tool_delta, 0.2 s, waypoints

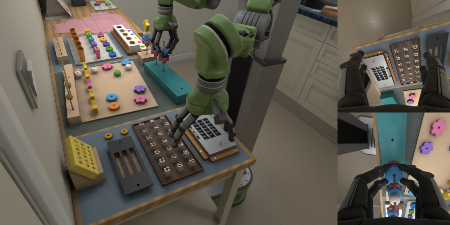R -9 428 935, -2 100 -2, -88 -2 -48, 19, tips 19 -17 146, 18 18 146, -18 21 146, -18 -20 146. L 95 429 432, 0 100 0, -99 0 -16, 126, tips 18 74 147, 18 -74 147, -18 -74 147, -18 74 147. Base. Camera 576, 1 64 77, 100 -2 0

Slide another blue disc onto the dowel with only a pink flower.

R501500512500500499486t499513494i501482493m501476490r501520492 L500500500 B500500500
